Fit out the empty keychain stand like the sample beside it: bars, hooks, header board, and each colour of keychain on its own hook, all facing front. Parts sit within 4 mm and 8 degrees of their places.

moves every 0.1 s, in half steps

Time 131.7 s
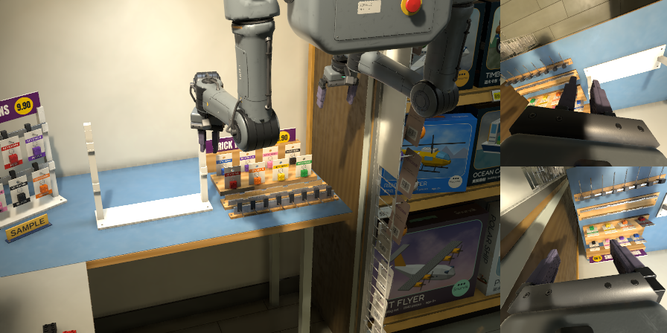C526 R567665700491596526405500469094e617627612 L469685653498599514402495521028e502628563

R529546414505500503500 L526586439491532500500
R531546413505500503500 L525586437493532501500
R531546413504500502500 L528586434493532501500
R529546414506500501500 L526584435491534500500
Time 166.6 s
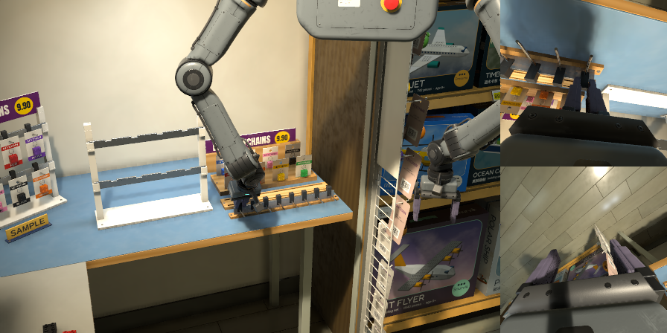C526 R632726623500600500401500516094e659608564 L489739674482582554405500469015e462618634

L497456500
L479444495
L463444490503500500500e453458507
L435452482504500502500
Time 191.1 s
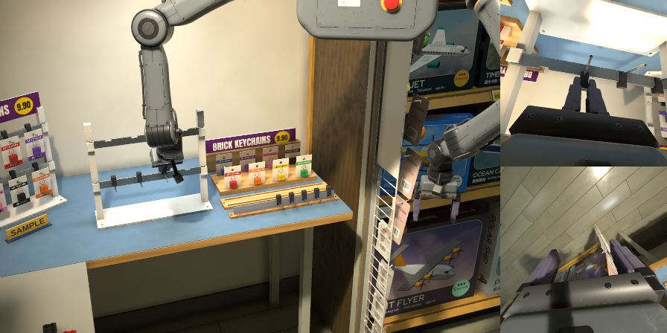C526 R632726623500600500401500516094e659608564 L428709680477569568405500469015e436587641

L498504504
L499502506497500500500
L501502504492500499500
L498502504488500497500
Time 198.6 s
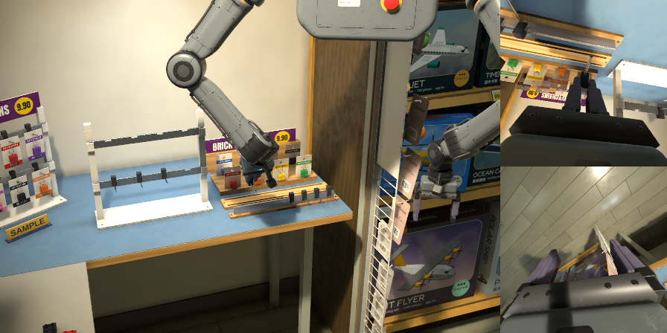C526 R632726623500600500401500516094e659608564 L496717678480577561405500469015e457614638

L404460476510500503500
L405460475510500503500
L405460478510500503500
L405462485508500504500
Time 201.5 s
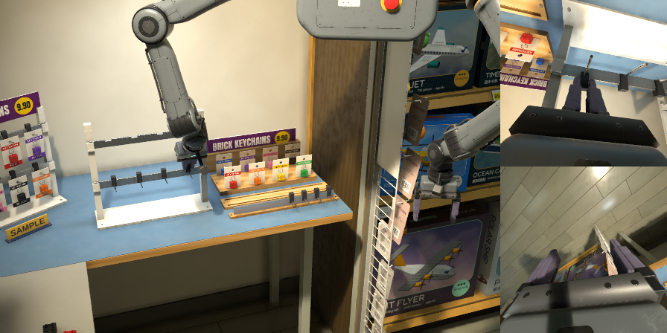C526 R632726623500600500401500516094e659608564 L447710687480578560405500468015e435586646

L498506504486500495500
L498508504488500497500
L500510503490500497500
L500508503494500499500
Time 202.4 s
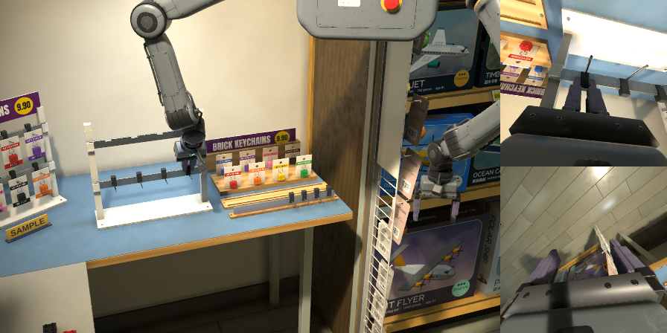C526 R632726623500600500401500516094e659608564 L446713688482583552405500468015e434582649

hold
L500500500
hold
hold
hold
L500500500500500500513
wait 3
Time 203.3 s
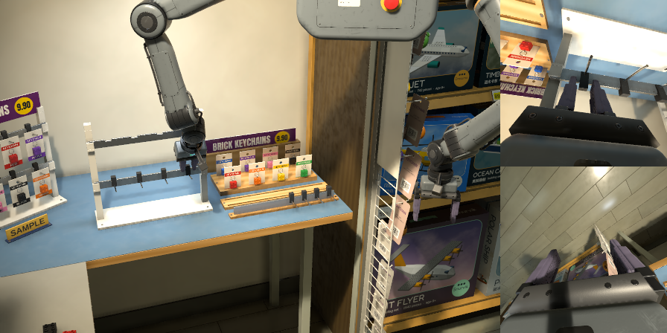C526 R632726623500600500401500516094e659608564 L446713688482583552405500468028e434582649

hold
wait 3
L508484487
L516470471
L537478449
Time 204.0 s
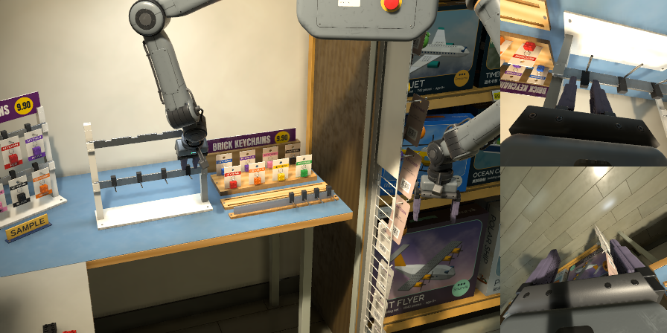C526 R632726623500600500401500516094e659608564 L448709685482583552405500468028e433580649

L559492435
L579504435
L585510451
L592520478
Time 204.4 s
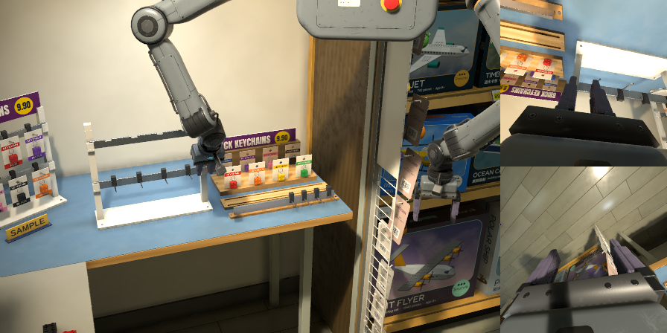C526 R632726623500600500401500516094e659608564 L464709672482583552405500468028e436587643

L597528501
L601530516503500500500e547572493
L598530520
L598532520
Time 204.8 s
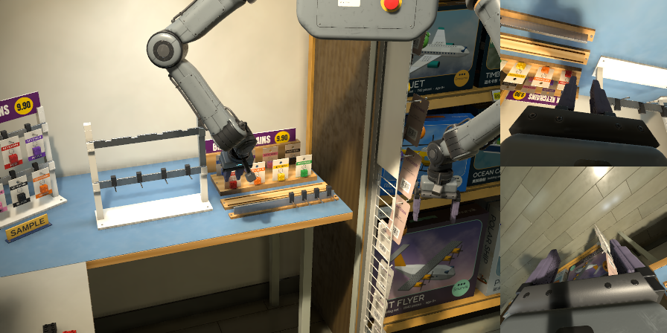C526 R632726623500600500401500516094e659608564 L486716674482583553405500468028e446603641

L597534519
L597532521
L597532521e573560502
L597532519503500500500e578558505
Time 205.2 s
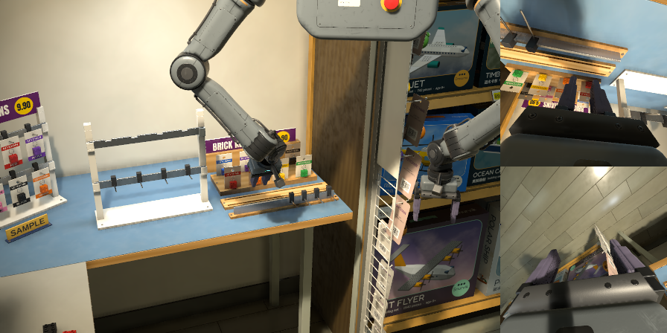C526 R632726623500600500401500516094e659608564 L507723678482583553405500468028e461617639

L597532519e582552505
L593530519e580544504
L584528521e575536505
L563522519
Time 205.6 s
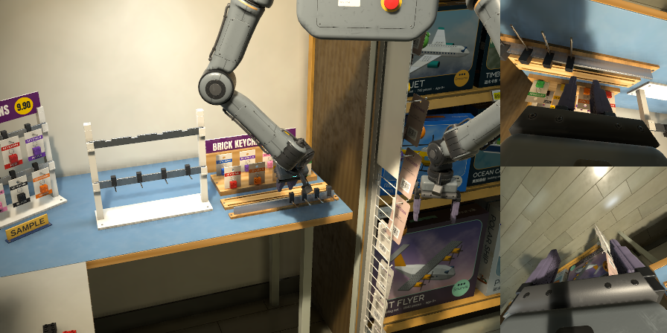C526 R632726623500600500401500516094e659608564 L528730683482582554405500468028e479627641

L544514513
L519506506
L506502501
hold
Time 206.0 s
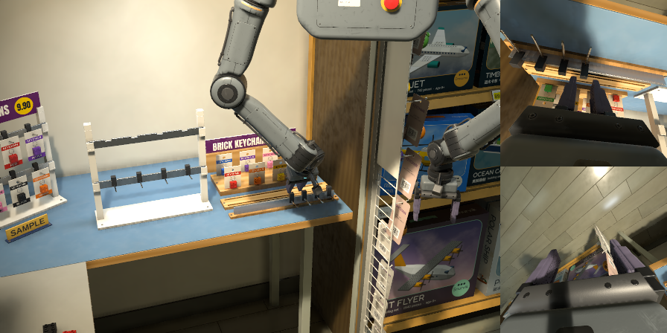C526 R632726623500600500401500516094e659608564 L533732685482582554405500468028e485629641

hold
L497518510
L494536519499502498500
L496536518
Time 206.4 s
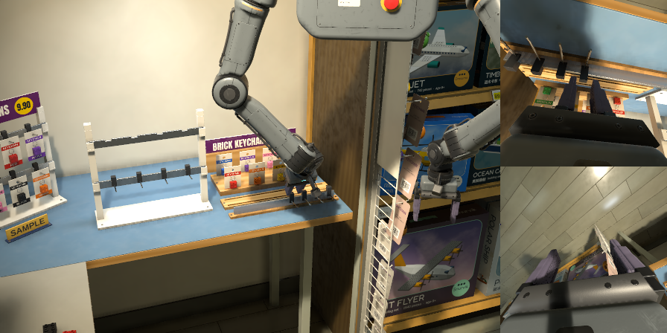C526 R632726623500600500401500516094e659608564 L533736687482582554405500469028e486630641

L495530511
L498516504
L500504500
L500500500
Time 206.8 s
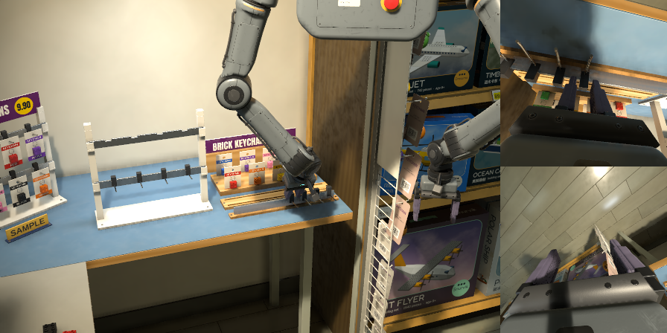C526 R632726623500600500401500516094e659608564 L532740688483582554405500469028e488630641

hold
L500500500500500500472
hold
hold
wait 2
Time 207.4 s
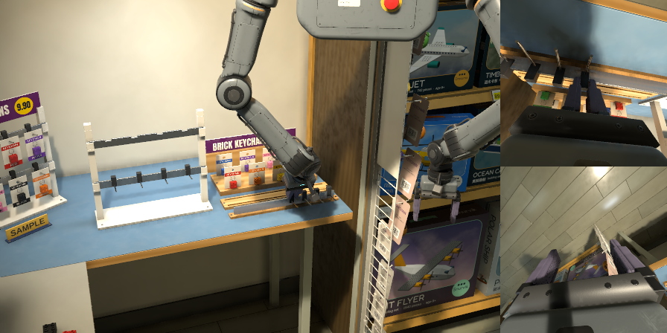C526 R632726623500600500401500516094e659608564 L532740688483582554405500469015e488630641

hold
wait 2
L500478500
L497454500e469490508
L485444496e455484510
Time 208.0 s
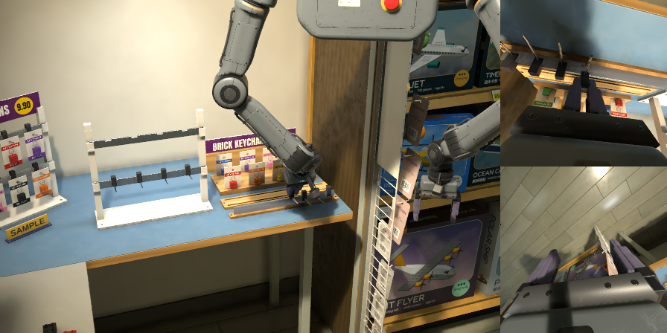C526 R632726623500600500401500516094e659607564 L532735688483582554405500469015e484629642

L470440492501500502500e446480504
L443446482504500502500e436472497
L418454475e426464494
L406456472504500502500e423456492
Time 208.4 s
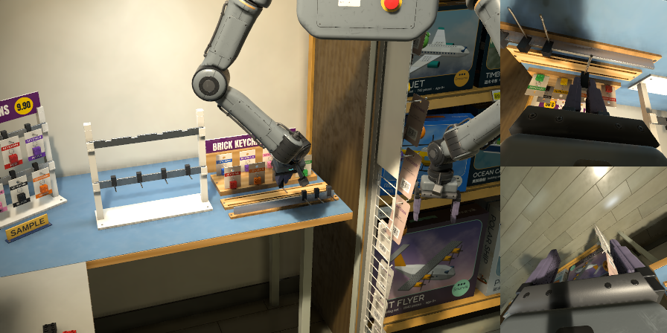C526 R632726623500600500401500516094e659608564 L521723684482582555405500469015e470623642

L405456475506500501500e427452491
L407456474506500501500e431448493
L408456472504500502500e435446495
L410456474504500502500e440444496
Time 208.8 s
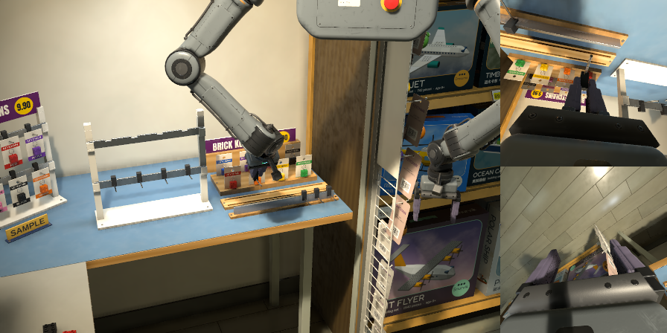C526 R632726623500600500401500516094e659608564 L500713678481580558405500469015e454611641

L410458474506500501500e443442497
L408458475506500501500e447438499
L408458472504500502500e451436501
L408456472504498502500e458436503
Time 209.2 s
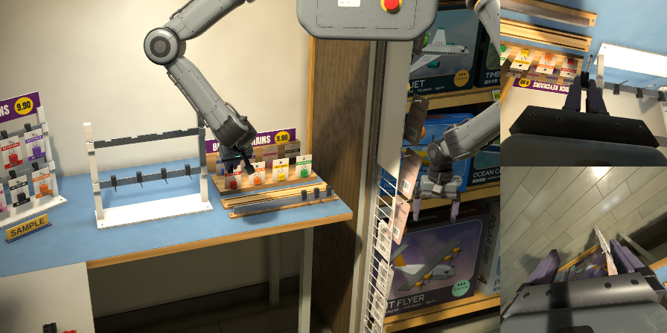C526 R632726623500600500401500516094e659607564 L480704672481577560405500469015e442597640

L410456474504498502500
L410456474504500502500
L408456475504500502500
L408458472504500502500
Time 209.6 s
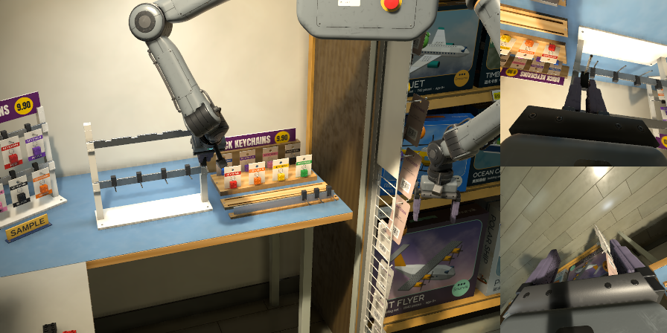C526 R632726623500600500401500516094e659607564 L460694666479575562405500469015e434583642

L408458472506500501500
L408456472506500501500
L410456474504500502500
L410456474504500502500
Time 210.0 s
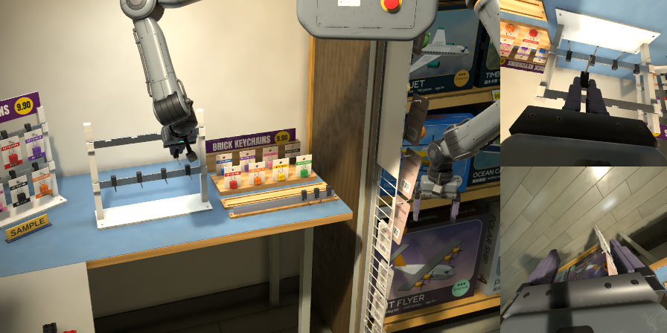C526 R632726623500600500401500516094e659607564 L439684660479573565405500469015e430571643

L410456474504500502500
L408458472504500502500
L408458475504500502500
L410462481504500502500
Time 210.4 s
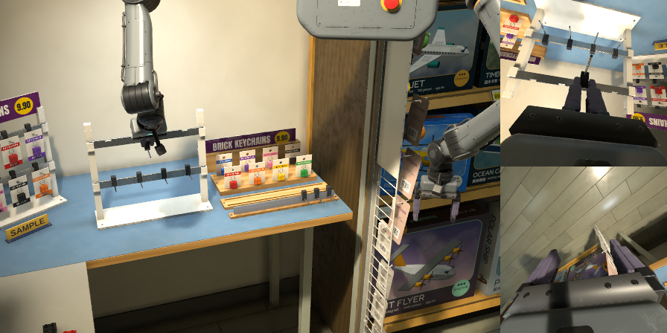C526 R632726623500600500401500516094e659607564 L419674654478571567405500469015e428563645

L412468494
L417480515503498500500
L426492534
L436502544
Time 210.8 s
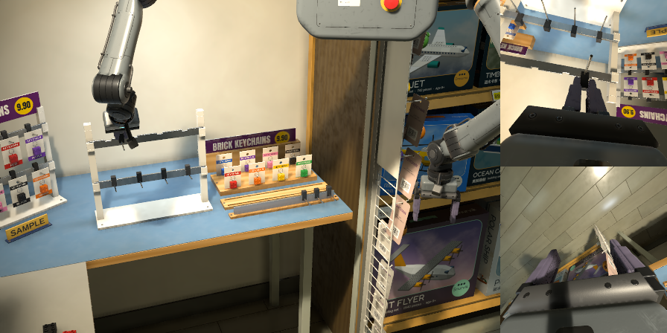C526 R632726623500600500401500516094e659607564 L403670656478569569405501469015e428560646

L442506549
L454506543
L469504529
L483502515
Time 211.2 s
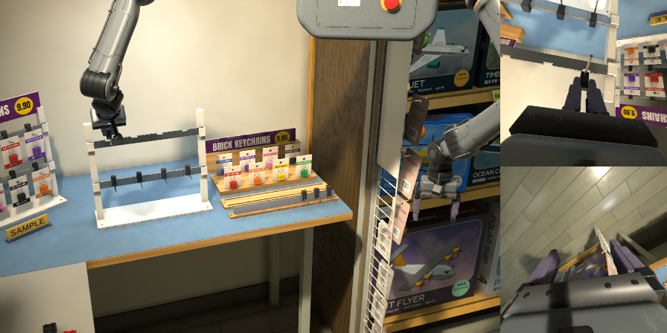C526 R632726623500600500401500516094e659607564 L390671666478569568405500468015e428559648

hold
hold
hold
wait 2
L501506502501502502500
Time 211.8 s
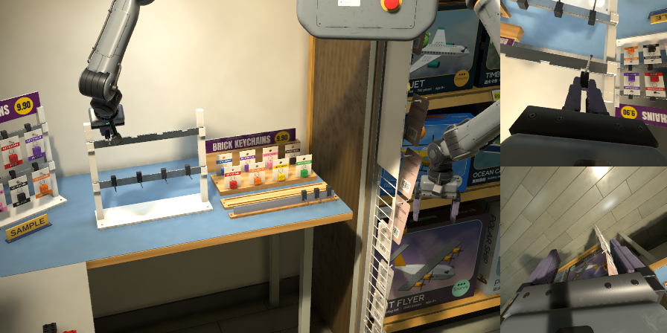C526 R632726623500600500401500516094e659607564 L390671667477569568405500468015e428559648

L501510502500502503500
L501512502
L500510503
L498508501
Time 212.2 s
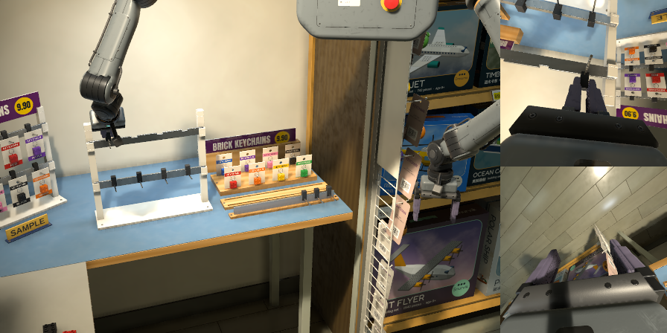C526 R632726623500600500401500516094e659607564 L390673667477569568405499469015e428561647

L500506500
L500502503
L499502506497500500500
L498502504492500496500
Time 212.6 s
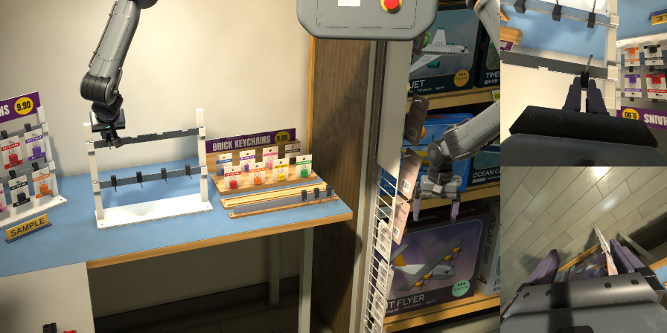C526 R632726623500600500401500516094e659607564 L390674668477570568405499469015e428561647

L498502504486500495500
L498504504485500496500
L498506504484500495500
L498508504484500495500
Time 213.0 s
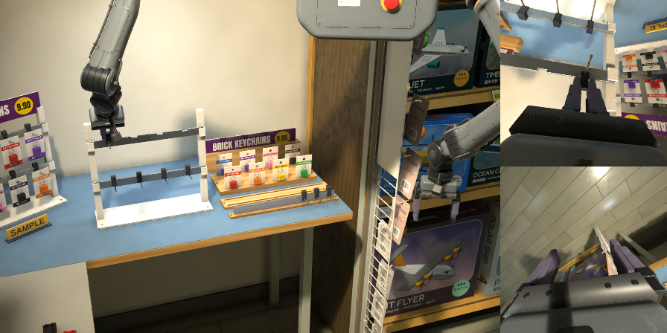C526 R632726623500600500401500516094e659607564 L389675668480578560405499469015e428556651

L500508503486500495500
L500508503490500497500
L501508502493500497500
L500508500
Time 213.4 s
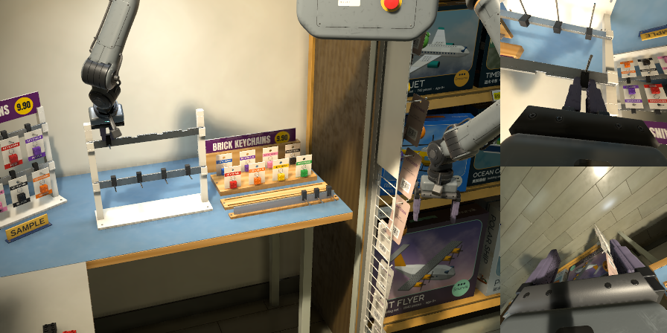C526 R632726623500600500401500516094e659607564 L389677669482583553405499469015e428553652

L500508500
hold
hold
L500502500498500501513
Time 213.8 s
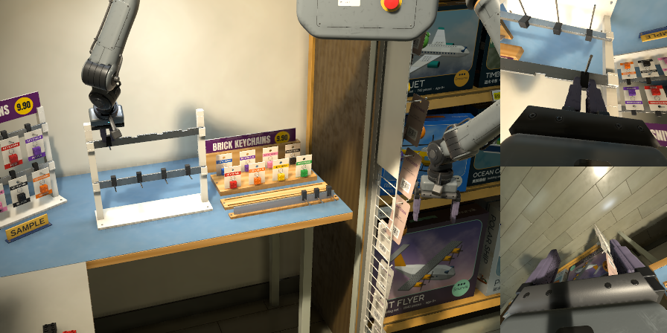C526 R632726623500600500401500516094e659607564 L389678669483583553405500469015e428553652

hold
hold
hold
hold
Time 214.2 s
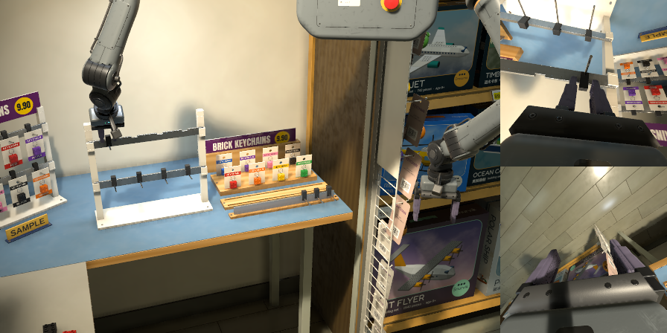C526 R632726623500600500401500516094e659607564 L389678669482583552405499469028e428553652

hold
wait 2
L508482484
L520468466
L539474445
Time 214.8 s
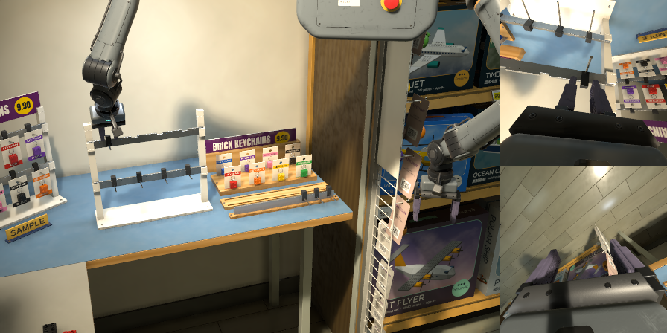C526 R632726623500600500401500516094e659607564 L391674665482583552405499469028e428551653

L562492433
L584508439
L594518459
L598530489502500499500
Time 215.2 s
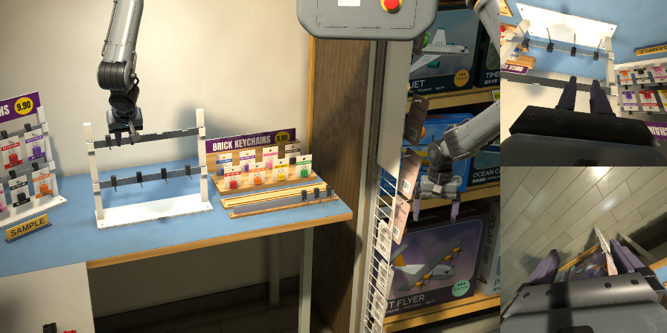C526 R632726623500600500401500516094e659607564 L408675653482583552405499469028e427552651

L598538513
L599542525
L599542527
L599542527
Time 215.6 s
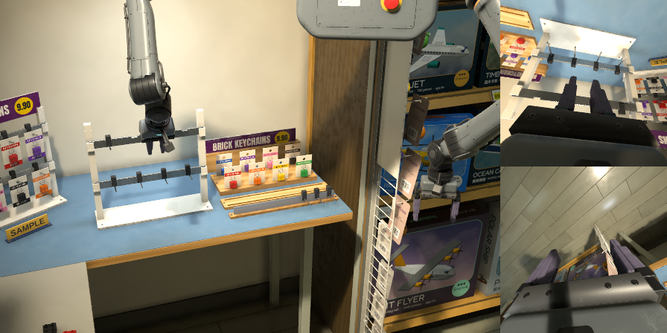C526 R632726623500600500401500516094e659607564 L430684657482583553405499469028e428559649

L598542526
L598542526
L598540526502500499500e516568488
L598542526
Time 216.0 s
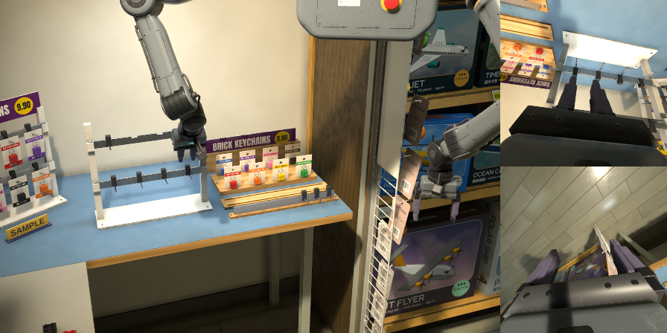C526 R632726623500600500401500516094e659608564 L452693663482583553405500469028e430572646

L599542527
L599542525
L599542527
L598540526
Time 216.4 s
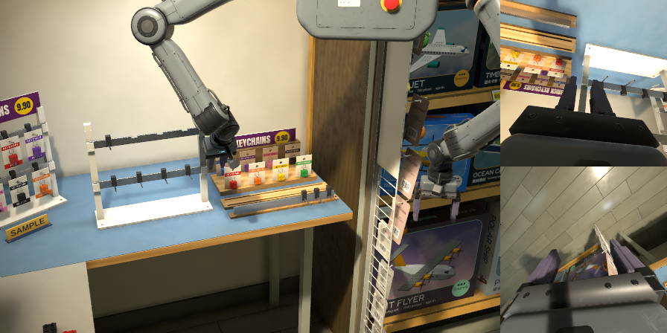C526 R632726623500600500401500516094e659608564 L474702669483583553405500469028e437589642

L598540526501500502500
L598542526e560582494
L598542526e563576499
L597540529e568572498
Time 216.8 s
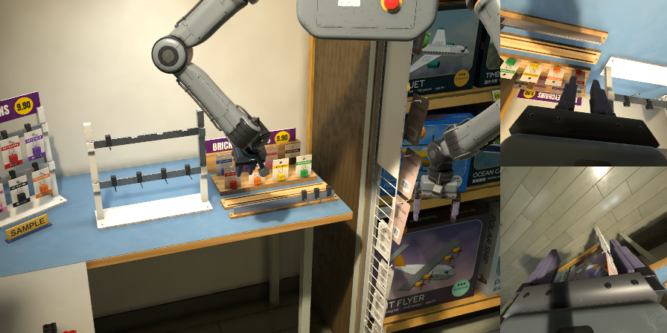C526 R632726623500600500401500516094e659607564 L495712675482582554405499469028e449606641

L598542526e573570499
L599542525e580564501
L599540525502500499500e584558503
L598540526e587554504
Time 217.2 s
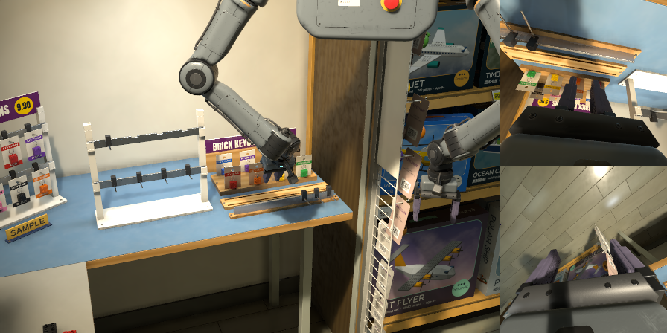C526 R632726623500600500401500516094e659607564 L517721680482582554405500469028e467621641

L598542526e590548504
L593538526e591540506
L588534526e587532508
L568526520e569522507
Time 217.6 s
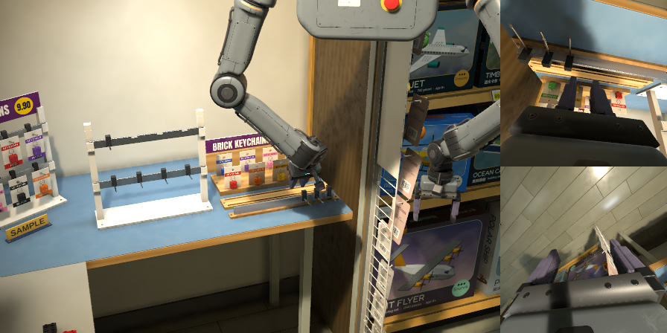C526 R632726623500600500401500516094e659608564 L538730686482582555405500469028e487630642

L547516513e546512506
L520508508
hold
hold
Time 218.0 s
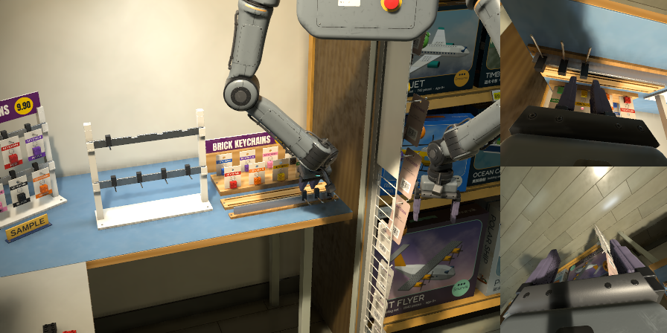C526 R632726623500600500401500516094e659607564 L544732688482582554405500469028e493632643

hold
L499518508500498500500
L496536518
L497538517
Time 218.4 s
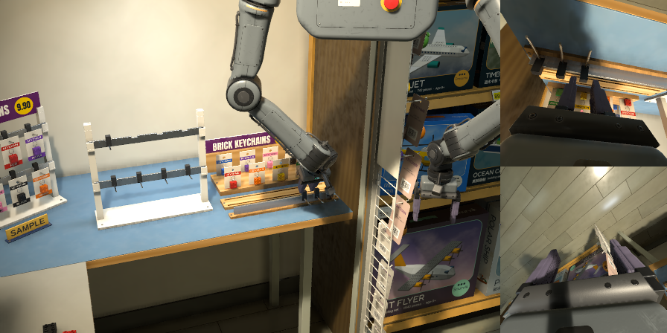C526 R632726623500600500401500516094e659607564 L544736690482582554405500468028e496632643

L497528510
L498516504
hold
hold
